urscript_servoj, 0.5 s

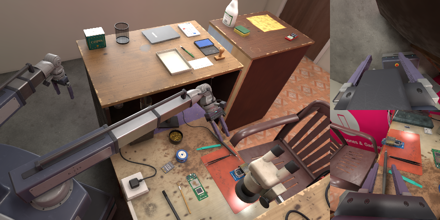R joints 34 175 155 -53 -90 -90, 550 -733 811, -45 -66 -60, -83 56 0, 38. L joints 0 51 59 0 -90 0, 560 171 717, 0 0 -100, 0 -100 0, 80. Torso joints 466. Camera -126 -601 1666, 64 16 -75, 33 -94 8
servoj([0.5895, 0.175, 0.155, -0.9232, -1.5765, -1.5631]) # right
rq_move(135) # right
servoj([0.0018, 0.051, 0.059, -0.0005, -1.5709, -0.0020]) # left
rq_move(0) # left
set_torso([0.466])

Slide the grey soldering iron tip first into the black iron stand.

servoj([0.6166, 0.173, 0.153, -0.8501, -1.5475, -1.5837]) # right
